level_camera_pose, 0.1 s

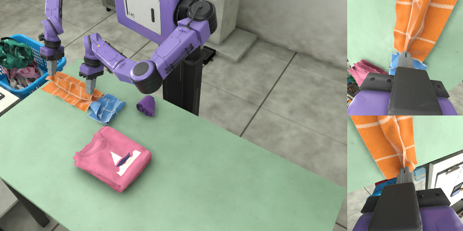R -555 975 1091, -21 92 -33, -50 -39 -77, 2. L -362 975 972, -21 92 -33, 50 39 77, 2. Base. Camera 1835, 0 76 65, 100 0 0
R361744523479592467450461423002 L409744493479592467550539577002 B500500500

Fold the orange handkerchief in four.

R361744522478592466450460423000 L409744492478591466550540577001
